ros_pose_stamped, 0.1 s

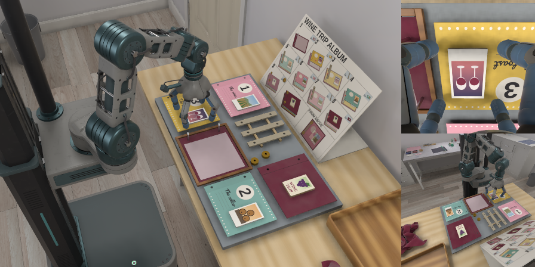R 396 -15 60, 0 0 -100, 70 72 0, 108, tips 0 -64 158, 63 0 158, 0 63 158, -63 0 158. Base. Camera 59 -1006 1111, 23 63 -74, 94 -35 0
pose: {position: {x: 0.3963, y: -0.0154, z: 0.0602}, orientation: {x: -0.377, y: -0.926, z: 0.002, w: 0.001}}
gripper: {position: 0.1080}
thumb: {thumb_x: 0.0000, thumb_y: -0.0636, thumb_z: 0.1576}
index: {index_x: 0.0634, index_y: 0.0000, index_z: 0.1578}
middle: {middle_x: 0.0000, middle_y: 0.0634, middle_z: 0.1578}
ring: {ring_x: -0.0633, ring_y: 0.0000, ring_z: 0.1578}
base: {forward: 0.0000, left: 0.0000, turn_left: 0.000}

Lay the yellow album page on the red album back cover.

pose: {position: {x: 0.3962, y: -0.0155, z: 0.0561}, orientation: {x: -0.377, y: -0.926, z: 0.002, w: 0.001}}
gripper: {position: 0.1082}
thumb: {thumb_x: 0.0000, thumb_y: -0.0630, thumb_z: 0.1576}
index: {index_x: 0.0637, index_y: 0.0000, index_z: 0.1578}
middle: {middle_x: 0.0000, middle_y: 0.0638, middle_z: 0.1577}
ring: {ring_x: -0.0637, ring_y: 0.0000, ring_z: 0.1578}
